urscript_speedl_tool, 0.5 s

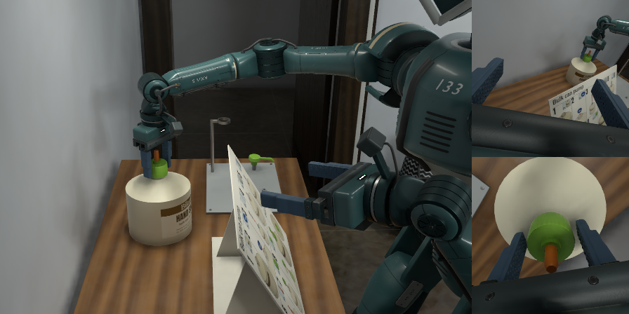R -190 646 1251, 0 100 -1, -56 -1 -83, 62. L 86 385 698, -77 19 61, 63 2 78, 110. Base. Camera 821, 0 44 90, 100 -1 0

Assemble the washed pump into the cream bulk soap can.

speedl(in_tool([0.000, 0.000, 0.000, 0.00, 0.00, 0.00]), a=5) # right
rq_move(204) # right
speedl(in_tool([0.000, 0.000, 0.000, 0.00, 0.00, 0.00]), a=5) # left
rq_move(0) # left
set_base([0.000, 0.000, 0.000])
